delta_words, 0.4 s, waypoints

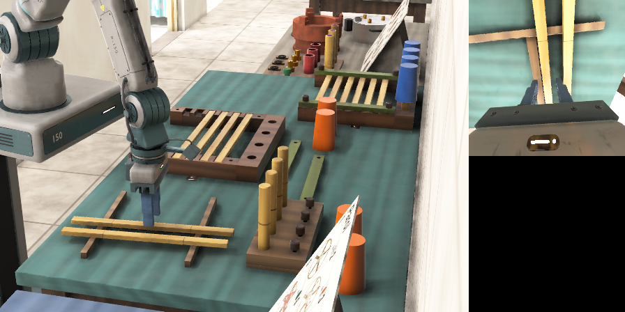R -164 716 1371, 0 100 0, -16 0 -99, 36. Base. Camera 1542, 0 40 92, 100 0 0

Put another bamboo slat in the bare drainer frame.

R down 22 tipaway 0 B500500500
